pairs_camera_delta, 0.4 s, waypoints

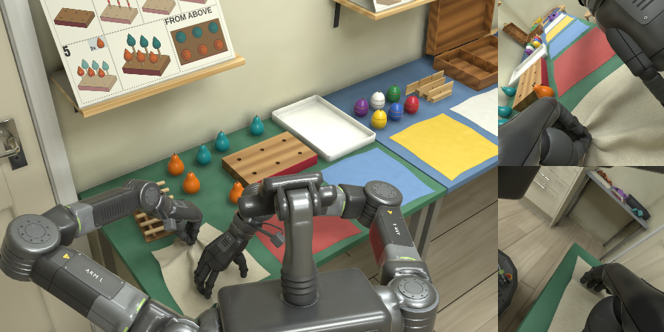R -56 279 1349, -1 79 61, -82 35 -45, 90, tips 15 -5 124, 21 99 125, 4 100 126, -13 100 121, -28 99 105. L -152 187 1448, 0 78 63, -82 36 -44, 0, tips 17 -45 121, 22 -51 126, 5 -42 123, -12 -47 122, -28 -87 110. Base. Camera 1083, 0 -78 -62

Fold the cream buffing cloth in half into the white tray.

R: position x=-1 y=+8 z=+6 rotation rx=+0.3 ry=+0.1 rz=+0.2 grip=+1 thumb thumb_x=+0 thumb_y=+0 thumb_z=+0 index index_x=+0 index_y=+0 index_z=+0 middle middle_x=-1 middle_y=-1 middle_z=+1 ring ring_x=+0 ring_y=+0 ring_z=+0 little little_x=+0 little_y=-1 little_z=+1 | L: rotation rx=-0.3 ry=-0.5 rz=+0.1 thumb thumb_x=+3 thumb_y=-27 thumb_z=-16 index index_x=-4 index_y=+24 index_z=-12 middle middle_x=+1 middle_y=+7 middle_z=-4 ring ring_x=+0 ring_y=+0 ring_z=+0 little little_x=+0 little_y=-1 little_z=+0 | base forward=+0 left=+0 turn_left=+0.0
